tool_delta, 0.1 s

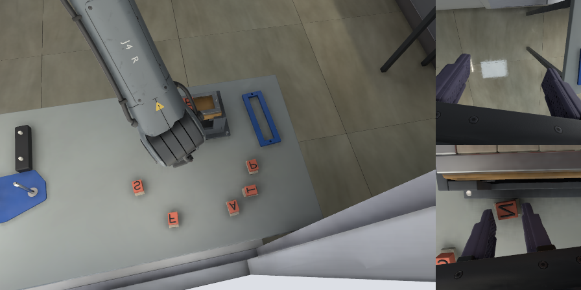R -73 681 276, -10 95 29, 93 -1 35, 36. L 508 406 323, -6 99 -16, -100 -6 4, 94. Base. Camera 1536, 5 92 39, 100 -5 0

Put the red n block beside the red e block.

R500500509500500500500 L500500500 B500500500
